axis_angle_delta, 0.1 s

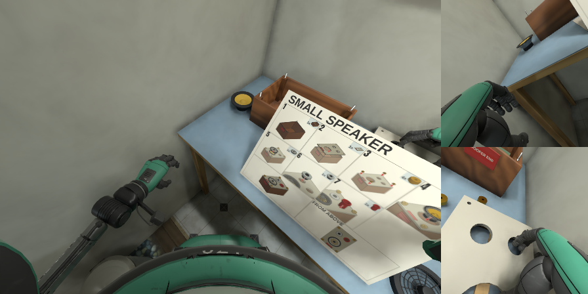R 410 -670 52, -1 0 -100, 88 47 -1, 83, tips 15 -2 124, 24 96 125, 7 96 126, -10 40 66, -21 39 60. L 369 166 -6, 39 -15 -91, -84 35 -41, 46, tips 15 -17 124, 21 -77 125, 4 -77 125, -13 -77 121, -27 -79 109. Base. Head 0 50. Camera 122 -10 528, 56 1 -83, 0 -100 -1

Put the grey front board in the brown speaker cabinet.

right position: 0.2 0.0 -0.6; rotation: 0.20 0.16 0.97 0.5; gripper: 8.3; thumb: 0.0 0.0 0.0; index: 0.0 0.0 0.0; middle: 0.0 0.0 0.0; ring: 0.0 0.0 0.0; little: 0.0 0.0 0.0
left position: 0.0 0.0 0.0; gripper: 4.6; thumb: 0.0 0.0 0.0; index: 0.0 -0.1 0.1; middle: 0.1 0.0 0.0; ring: 0.0 0.0 0.0; little: 0.0 0.0 0.0
base: 0.0 0.0 0.0
